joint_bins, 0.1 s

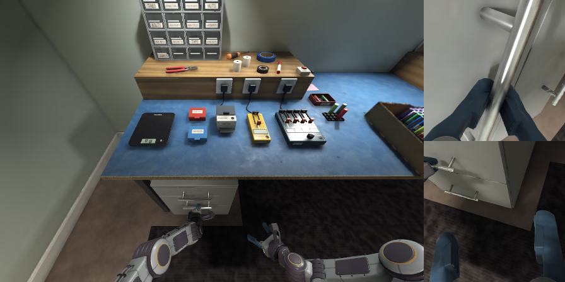R joints 94 48 11 124 -40 34 78, 331 -200 213, 63 37 -68, 51 -86 0, 72. L joints 57 -8 29 41 14 38 71, 475 79 50, 76 1 -65, -65 0 -76, 2. Torso joints 205. Base. Head 0 50. Camera 239 -1 932, 64 0 -76, 0 -100 0

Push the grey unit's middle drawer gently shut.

129 127 128 127 130 128 130 255 126 127 128 121 127 124 126 0 128 128 128 128 128 128
